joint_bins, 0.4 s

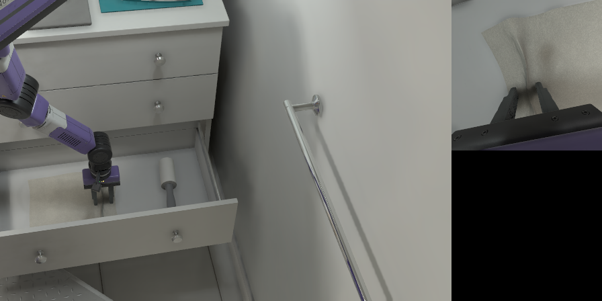R joints -50 21 115 47 150 41 93, 577 -50 355, 1 0 -100, -69 73 0, 38. Torso joints 432. Camera -414 -937 2180, 58 28 -76, 52 -85 9

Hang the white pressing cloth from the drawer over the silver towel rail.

129 128 127 128 127 129 128 46 128
